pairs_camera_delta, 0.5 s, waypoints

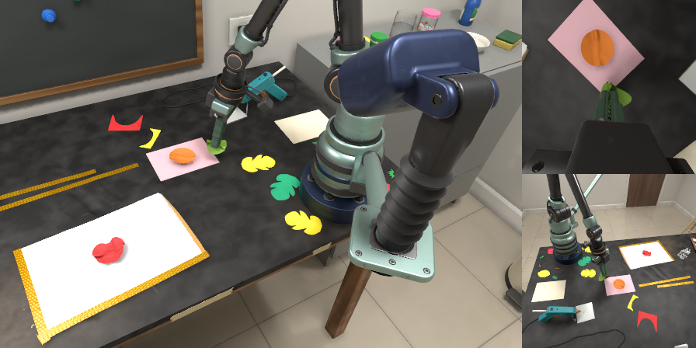R -105 -77 956, -26 64 72, 34 -64 69, 2. Camera 675, 7 -72 -69

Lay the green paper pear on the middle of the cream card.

position x=+113 y=-80 z=+98 rotation rx=-5.2 ry=+26.5 rz=+19.9 grip=-1
